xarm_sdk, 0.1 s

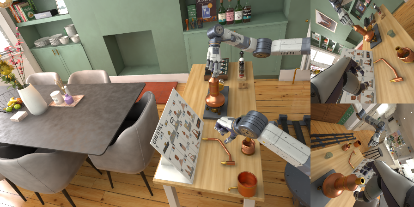R 658 -90 289, 25 10 -96, -25 97 4, 58, tips 15 10 124, 24 83 125, 7 83 125, -10 41 66, -21 39 59. L 582 324 212, 35 0 -94, -38 91 -14, 14, tips 15 -26 124, 16 -67 126, 6 -44 74, -10 -40 66, -21 -39 59. Base. Camera 542 976 899, 36 -74 -58, -93 -29 -21
right.set_servo_cartesian([657.5, -90.2, 289.5, 177.7, 15.8, -166.2])
right.set_gripper_position(511)
right.move_thumb(14.7, 10.2, 124.4)
right.move_index(24.0, 82.9, 124.9)
right.move_middle(6.6, 82.9, 125.2)
right.move_ring(-9.7, 40.5, 66.1)
right.move_little(-21.1, 39.5, 59.1)
left.set_servo_cartesian([582.5, 323.9, 212.1, -171.3, 18.5, -154.5])
left.set_gripper_position(126)
left.move_thumb(15.1, -26.2, 124.2)
left.move_index(15.6, -67.2, 125.5)
left.move_middle(6.0, -43.8, 74.3)
left.move_ring(-9.8, -40.2, 66.1)
left.move_little(-21.1, -39.1, 59.4)
base.move(0.0, 0.0, 0.0)

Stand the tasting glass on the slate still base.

right.set_servo_cartesian([648.3, -87.7, 313.6, 177.7, 15.8, -167.2])
right.set_gripper_position(513)
right.move_thumb(15.1, 10.7, 123.9)
right.move_index(24.0, 83.0, 124.8)
right.move_middle(6.6, 83.1, 125.3)
right.move_little(-20.9, 39.5, 59.1)
left.set_servo_cartesian([582.4, 324.0, 212.2, -171.3, 18.5, -154.5])
left.set_gripper_position(125)
left.move_thumb(15.0, -26.4, 124.2)
left.move_index(16.0, -68.2, 124.9)
left.move_middle(5.5, -44.5, 74.7)
left.move_ring(-9.8, -40.3, 65.9)
left.move_little(-20.8, -39.1, 59.3)
base.move(0.0, 0.1, 0.0)
